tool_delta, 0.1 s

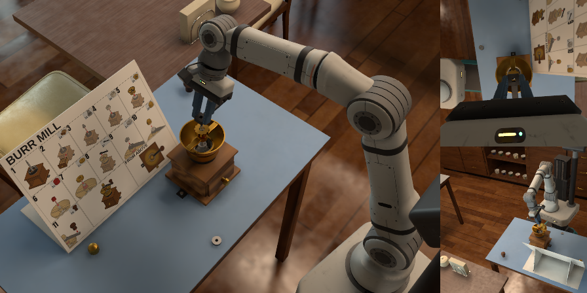R -34 997 843, -18 96 -22, -76 0 65, 23. Camera 1245, 1 80 60, 100 -1 0

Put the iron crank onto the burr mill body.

R499499505500500500488
